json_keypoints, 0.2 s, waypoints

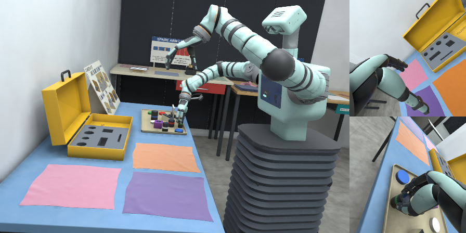R 427 -279 40, 1 0 -100, 54 84 0, 18, tips 13 22 104, 19 54 105, 3 53 105. L 548 153 372, 0 0 -100, -100 0 0, 81, tips 13 10 103, 18 -89 104, 3 -90 105. Base. Camera 764 1168 488, -20 -94 -28, -98 17 11
{"right": {"points": [426.5, -279.5, 160.2, 416.9, -295.6, 40.1, 437.6, -263.2, 40.2], "thumb": [12.7, 22.3, 104.3], "index": [18.9, 53.7, 105.5], "middle": [3.0, 52.9, 105.0]}, "left": {"points": [548.3, 153.1, 491.7, 497.7, 153.1, 371.8, 598.3, 153.2, 371.6], "thumb": [12.7, 10.3, 103.3], "index": [17.8, -89.0, 104.3], "middle": [3.4, -89.5, 105.3]}, "base": [0.0, 0.0, 0.000]}

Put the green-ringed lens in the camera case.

{"right": {"points": [427.2, -278.2, 180.2, 421.0, -288.7, 60.3, 433.8, -269.0, 60.2], "thumb": [14.7, 41.7, 98.3], "index": [17.2, 40.4, 100.9], "middle": [3.4, 47.4, 103.0]}, "left": {"points": [548.2, 153.5, 491.8, 497.7, 153.4, 371.9, 598.3, 153.5, 371.8]}}
